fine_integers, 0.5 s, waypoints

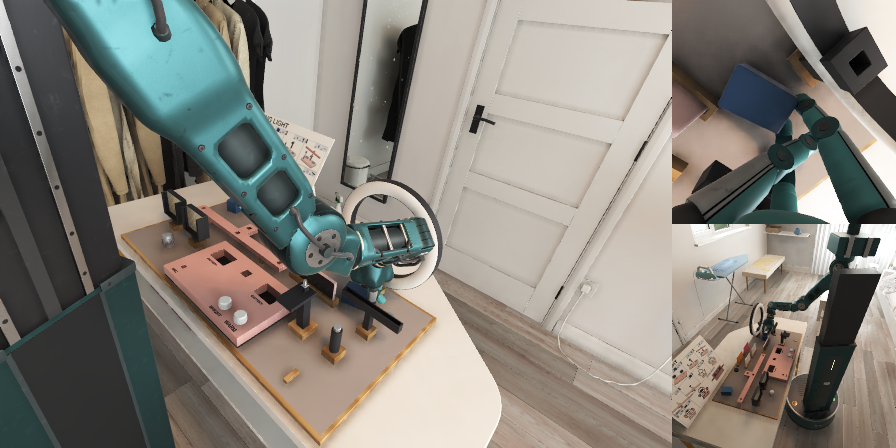R 240 435 45, 2 24 -97, 100 -8 0, 31, tips 0 35 135, 17 10 162, -15 9 162. Base. Camera 320 -186 595, -24 83 -51, 94 34 11
24048,43504,4465,-21715,-20121,-2696,3129,0,3498,13507,1676,967,16206,-1515,875,16153,0,0,0

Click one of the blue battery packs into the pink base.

23528,43592,4443,-21699,-20115,-2680,3029,0,3477,13485,1446,850,16083,-1504,857,16150,-3,0,1
